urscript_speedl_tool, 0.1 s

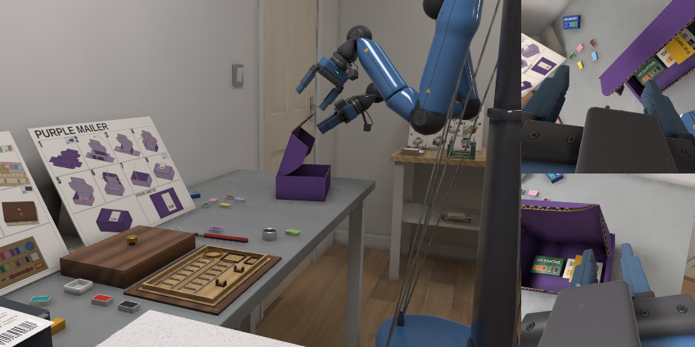R 216 156 1669, -83 56 1, -4 -9 100, 32. L 159 45 1494, -60 79 14, 77 53 34, 90. Base. Camera 361, 0 19 98, 100 0 0

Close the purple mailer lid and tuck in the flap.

speedl(in_tool([0.000, 0.000, 0.000, 0.00, 0.00, 0.00]), a=5) # right
rq_move(168) # right
speedl(in_tool([0.000, 0.000, 0.000, 0.00, 0.00, 0.00]), a=5) # left
rq_move(12) # left
set_base([0.000, 0.000, 0.00])
